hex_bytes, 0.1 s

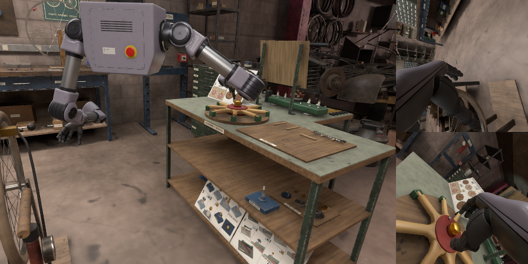R 225 276 1511, 24 91 35, -7 -34 94, 62, tips 15 8 124, 24 85 125, 5 85 125, -11 40 66, -27 38 59. L -704 565 1338, -9 85 -52, 92 -12 -36, 96, tips 15 12 123, 26 -105 124, 5 -106 125, -16 -106 122, -40 -102 103. Base. Camera 1232, 1 33 94, 100 -4 0

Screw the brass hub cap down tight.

done
